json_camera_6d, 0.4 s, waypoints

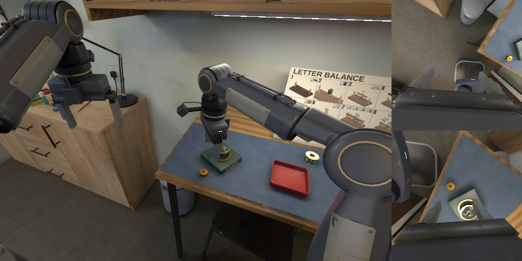R 49 55 573, 0 80 60, -23 -58 78, 76. L -260 -21 467, 0 80 60, 100 -2 2, 110. Base. Camera 498, 0 -80 -60
{"right": {"position": [0.049, 0.055, 0.573], "rotation": [-0.974, 0.135, -0.183, -0.227, -0.584, 0.779], "gripper": 0.076}, "left": {"position": [-0.260, -0.021, 0.467], "rotation": [-0.026, -0.596, 0.803, 1.000, -0.015, 0.021], "gripper": 0.110}, "base": [0.000, 0.000, 0.000]}

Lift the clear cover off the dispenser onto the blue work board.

{"right": {"position": [0.093, 0.032, 0.612], "rotation": [-0.987, -0.096, 0.128, 0.160, -0.593, 0.789], "gripper": 0.076}, "left": {"position": [-0.260, -0.021, 0.467], "rotation": [-0.026, -0.597, 0.802, 1.000, -0.015, 0.021], "gripper": 0.110}, "base": [0.000, 0.000, 0.000]}
